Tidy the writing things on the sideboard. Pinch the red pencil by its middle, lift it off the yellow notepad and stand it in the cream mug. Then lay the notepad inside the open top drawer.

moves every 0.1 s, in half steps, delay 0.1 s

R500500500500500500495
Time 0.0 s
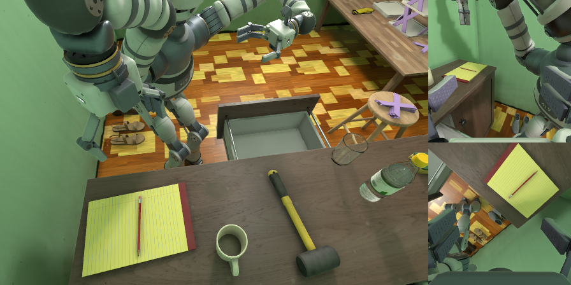C555 R463583314500600500440500420120e470558373 L530599409415507448448495585120e561590504

R498504498500502498500
R495512493499508496481
R490526486495514493500
R487542480491522490481
R484558475490528486500
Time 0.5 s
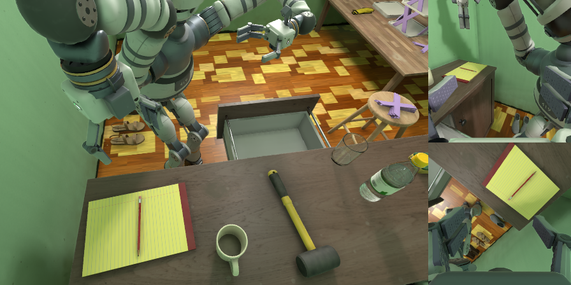C555 R461587312503600498435501424098e470559373 L530599409415507448448495585120e561590504

R482570471490532484480e522516500
R481578468490532484500e532528491
R479586468490534486480e541540482
R479592470490534486500e540544478
R481596470490532486480e539550472
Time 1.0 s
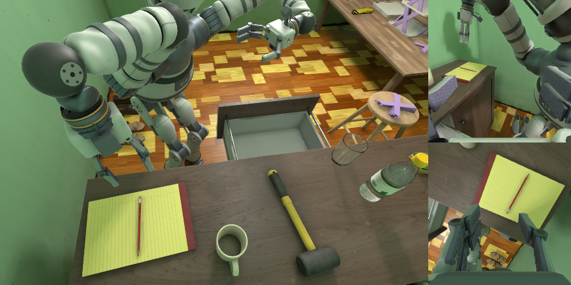C555 R457606305514598487417505445055e476564372 L530599409415507448448495585120e561590504

R481600470488532486500e533548471
R479602470488532486482e523540471
R480600472490532486500e513532472
R480596472490530486493e509532469
R485580477492526489500
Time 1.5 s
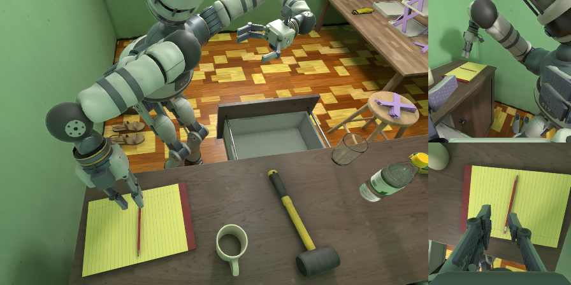C555 R452631298522594474406513469024e483574364 L530599409415507448448495585120e561590504

R489558482493518491500
R495532491497510495500
hold
hold
hold
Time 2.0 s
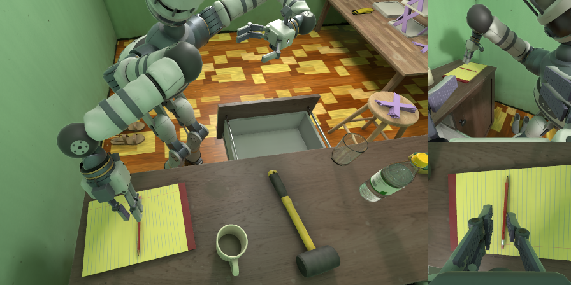C555 R450641295523592468404517479022e484578360 L530599409415507448448495585120e561590504

R500500500
R500504498
R501516496505500505500
R501530494513502508500
R502548490520502513500e510540473
R504558488522502516500
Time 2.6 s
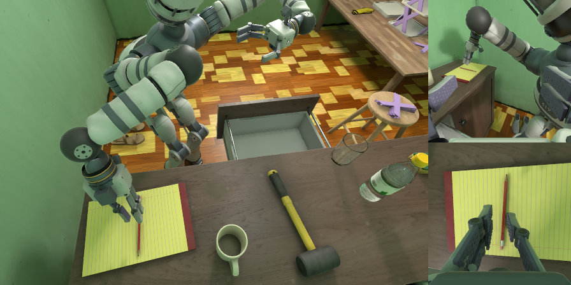C555 R450644294520594471403515480022e484580359 L530599409415507448448495585120e561590504

R504554490518502513500
R501540494513502508500
R500524498
R500514500
hold
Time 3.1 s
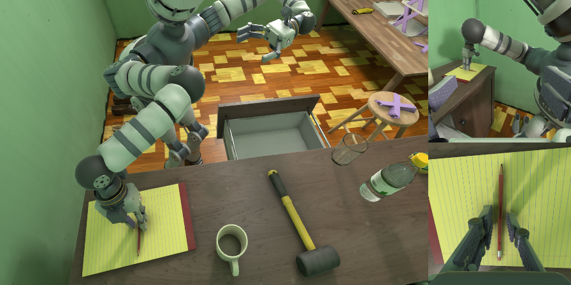C555 R450655292511598485402509483022e485588353 L530599409415507448448495585120e561590504

hold
R500504500500500500485
hold
hold
hold
hold
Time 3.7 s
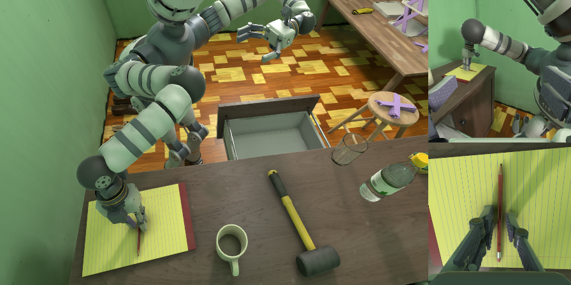C555 R450656292511598484402508483013e486588353 L530599409415507448448495585120e561590504

R500502500500500500497
hold
hold
hold
hold
R500492500
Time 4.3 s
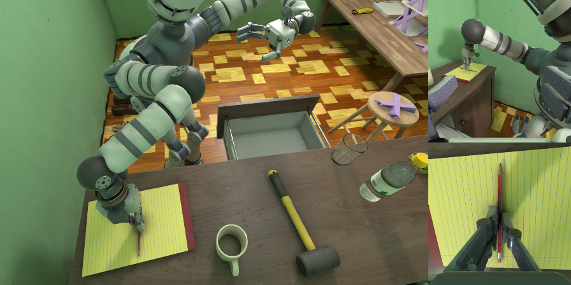C555 R450656292511598484402508483005e486588353 L530599409415507448448495585120e561590504

R502478500
R509456497496498497500e500484512
R519442495491496494500
R536436492483492491500
R551436486476486488500
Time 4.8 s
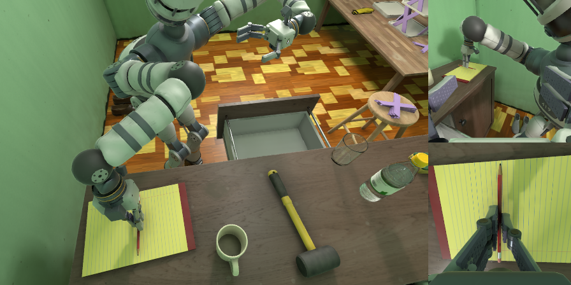C555 R452649292513597482402510482005e486585355 L530599409415507448448495585120e561590504

R563440484470484485500e511478544
R570442481468482483500
R570448481468482483500
R570450481466482482500
R570454483466484482500
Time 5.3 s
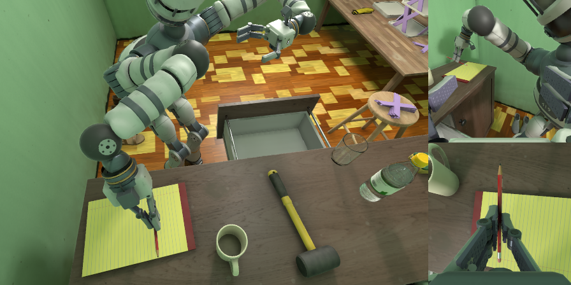C555 R467634287528588462407515466005e488579366 L530599409415507448448495585120e561590504

R570456483466484482500e511498532
R570460483466482482500e512504526
R570464481466482484500e509504520
R570468481466482482500e501490520
R570470483466482482500e495486517
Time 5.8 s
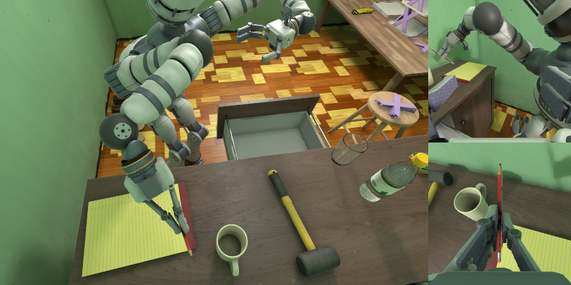C555 R484623283546569444416515448005e490578374 L530599409415507448448495585120e561590504

R570474483466482482500e492482513
R570476483466482482500e497494506
R570478483466482482500e505506497
R567486485468482483500
R567488485468484483500
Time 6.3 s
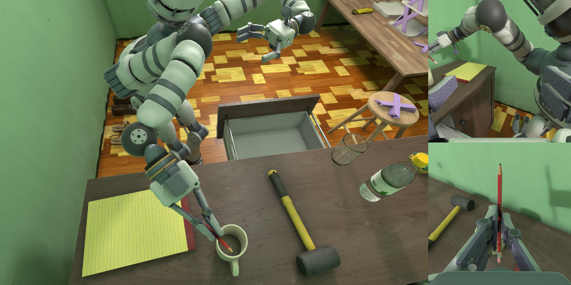C555 R502617278563544436427509433005e490577376 L530599409415507448448495585120e561590504

R563492486470484485500e501512482
R548496490476488488500e495502481
R532496493483492491500e492496485
R515498496
R507502497498498498500
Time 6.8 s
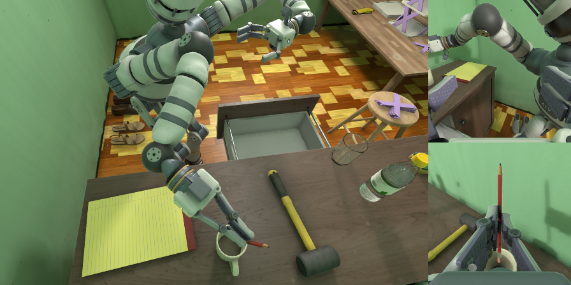C555 R515614275574522437435500424005e490579373 L530599409415507448448496585120e561590504

hold
hold
hold
R498518502e495496493
R495538505e490494486
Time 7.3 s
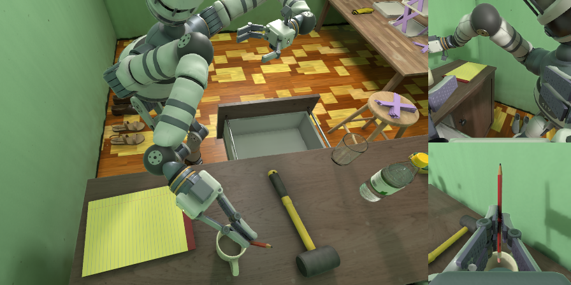C555 R516615275575521437436500423005e490579372 L530599409415507448448495585120e561590504

R491562507e486494475
R489576508e485500465
R489572508e486502463
R490562509e495512471
R495542507e501514482
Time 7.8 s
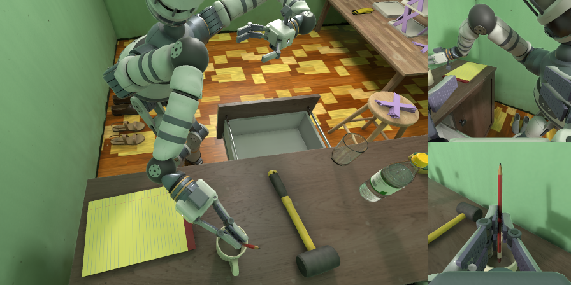C555 R514630277575520437436500423005e487579366 L530599409415507448448495585120e561590504

R495528503
hold
R498506500500500502518
hold
hold
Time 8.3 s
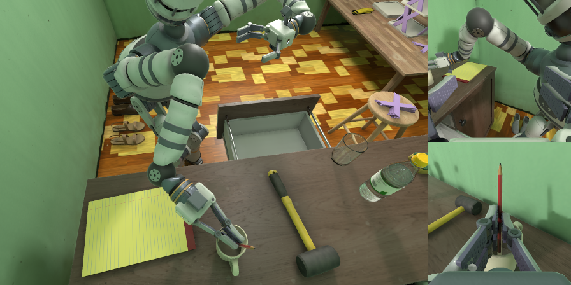C555 R513635277575521437436500423005e487581363 L530599409415507448448495585120e561590504

hold
hold
hold
hold
hold
R493492507
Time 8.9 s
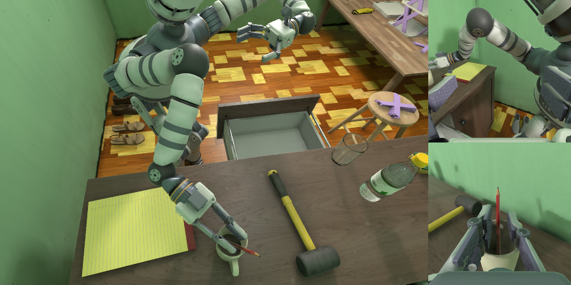C555 R513635277575521437436500423024e488581363 L530599409415507448448495585120e561590504

R484480514500500500504
R470464525
R460456532500498500509
R454460533501492504500
R453472525501486508507
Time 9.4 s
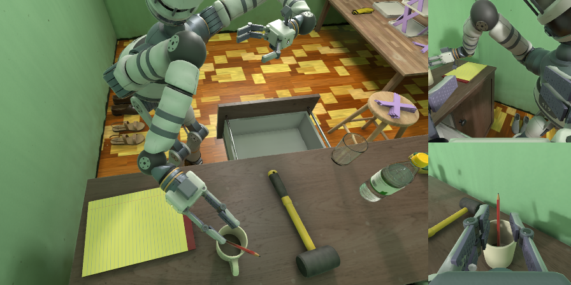C555 R507628283575521438436499423033e486576367 L530599409415507448448495585120e561590504

R457492515501480516500
R458510507501474520506
R461520504502470523500
R459524501502470523505
R459522501502470525500
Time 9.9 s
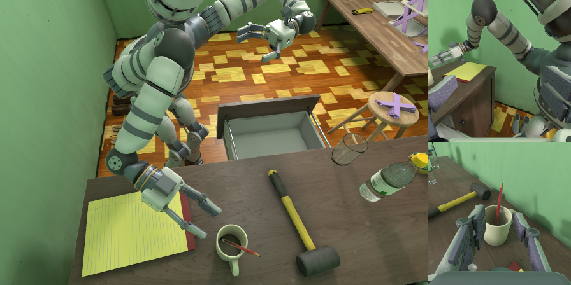C555 R496628286582534454453492412048e480572362 L530599409415507448448495585120e561590504

R459522501502470525506
R461524502502468525500
R461524502502470525506
R459524501502470525500
R459522501502470525506
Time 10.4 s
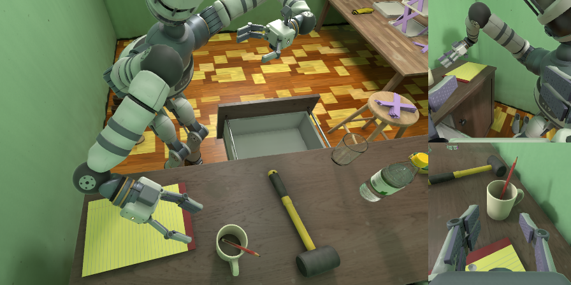C555 R486634286582552476480487403062e474574351 L530599409415507448448495585120e561590504

R459522501502470523500
R459522501502470523506
R459524503502470525500e487526469
R459522501502470525506e490526474
R459524503502470525500e484518475
